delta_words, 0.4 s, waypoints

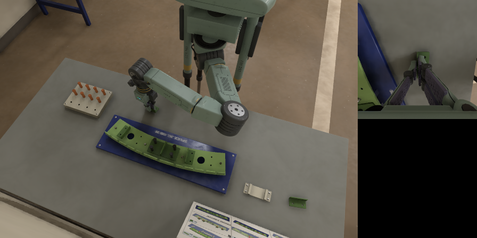R -158 933 596, 0 100 0, 55 0 83, 2. Base. Camera 1823, -3 87 50, 100 3 0

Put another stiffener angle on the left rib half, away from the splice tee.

R right 27 up 58 near 34 cw 7 close 2 B500500500
